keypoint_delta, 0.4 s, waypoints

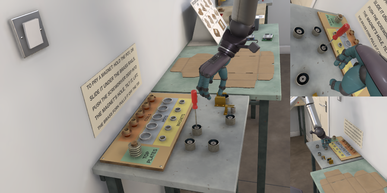R 166 463 884, -3 100 2, -94 -2 -33, 32, tips 15 23 124, 23 70 125, 6 70 125, -10 40 66, -22 39 59. Base. Camera 554, -7 44 89, 99 15 0

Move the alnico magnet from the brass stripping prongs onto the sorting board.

R537516520494499521516501471t500500500i500501500m500500500r500500500l500500500 B500500500
